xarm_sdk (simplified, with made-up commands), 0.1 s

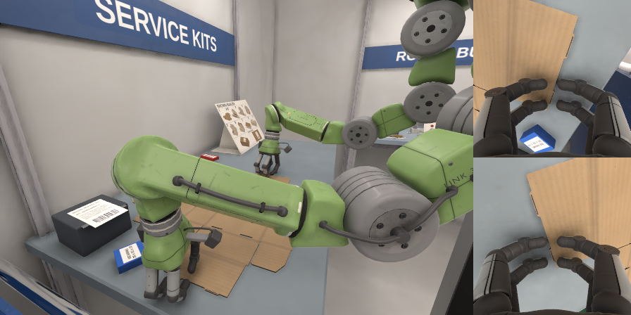R 503 -248 860, 6 20 -98, 24 95 21, 13, tips 18 -14 130, 18 15 131, -18 15 131, -18 -15 131. L 503 301 861, 6 -20 -98, -24 95 -21, 13, tips 18 15 130, 18 -15 131, -18 -15 131, -18 15 131. Base. Camera 266 547 1207, 40 -86 -31, -91 -42 -2
right.set_servo_cartesian([502.7, -247.7, 860.4, 168.1, 0.8, 165.7])
right.set_gripper_position(88)
right.move_thumb(18.4, -14.4, 130.2)
right.move_index(18.4, 14.6, 130.6)
right.move_middle(-18.4, 14.6, 130.6)
right.move_ring(-18.4, -14.8, 130.6)
left.set_servo_cartesian([503.2, 301.4, 860.6, -167.8, 0.4, -165.6])
left.set_gripper_position(89)
left.move_thumb(18.5, 14.6, 130.4)
left.move_index(18.4, -14.5, 130.5)
left.move_middle(-18.4, -14.5, 130.5)
left.move_ring(-18.4, 14.6, 130.7)
base.move(0.0, 0.0, 0.0)

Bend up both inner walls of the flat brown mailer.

right.set_servo_cartesian([501.5, -241.6, 857.7, 167.7, 0.7, 165.6])
right.set_gripper_position(102)
right.move_thumb(18.4, -15.8, 131.7)
right.move_index(18.4, 14.6, 130.5)
right.move_middle(-18.4, 14.6, 130.5)
right.move_ring(-18.4, -15.6, 131.9)
left.set_servo_cartesian([502.0, 295.7, 857.9, -167.4, 0.3, -165.7])
left.set_gripper_position(99)
left.move_thumb(18.5, 15.6, 131.6)
left.move_index(18.4, -14.8, 130.7)
left.move_middle(-18.4, -14.8, 130.7)
left.move_ring(-18.4, 15.8, 131.9)
base.move(0.1, -0.1, 0.0)
